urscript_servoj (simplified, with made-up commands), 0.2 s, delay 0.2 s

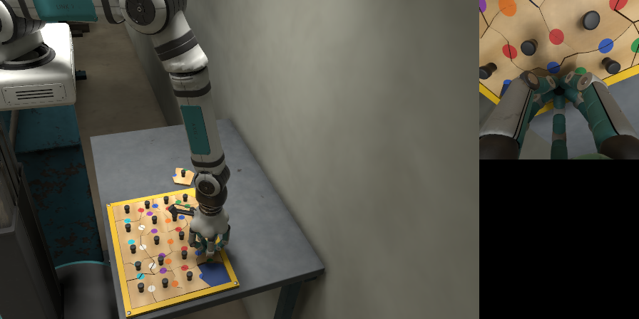R joints 38 71 95 0 14 -45, 442 -293 877, 0 0 -100, 99 13 0, 11, tips 0 -13 145, 13 -4 146, 8 11 145, -8 11 146, -13 -4 145. Torso joints 966. Base. Camera 219 -977 1751, 31 73 -62, 94 -32 9
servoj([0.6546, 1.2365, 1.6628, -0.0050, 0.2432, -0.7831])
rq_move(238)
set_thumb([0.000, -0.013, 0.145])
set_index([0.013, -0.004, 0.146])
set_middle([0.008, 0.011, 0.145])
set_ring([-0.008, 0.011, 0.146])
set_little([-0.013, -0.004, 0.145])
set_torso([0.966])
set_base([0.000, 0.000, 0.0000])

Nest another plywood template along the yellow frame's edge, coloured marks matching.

servoj([0.6554, 1.2106, 1.6824, -0.0046, 0.2499, -0.7841])
rq_move(221)
set_thumb([0.000, -0.020, 0.146])
set_index([0.019, -0.006, 0.146])
set_middle([0.012, 0.016, 0.146])
set_ring([-0.011, 0.016, 0.146])
set_little([-0.019, -0.007, 0.145])
